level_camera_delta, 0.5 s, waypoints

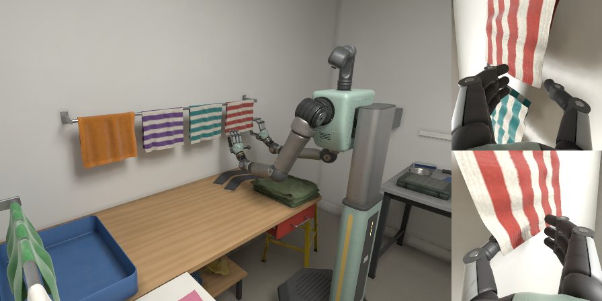R 192 394 1893, -61 -64 47, 51 -77 -39, 60, tips 0 -40 145, 23 38 147, 0 38 147, -23 39 147. L 38 445 1752, -37 -64 67, -31 77 56, 60, tips 0 40 145, 23 -38 147, 0 -38 147, -23 -38 147. Base. Camera 1550, 0 30 95, 100 -1 0

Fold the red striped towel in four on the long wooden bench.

R500500500500500500499t500499500i500499500m500499500r500500500 L492490510t500500500i500501500m500501500r500501500 B500500500
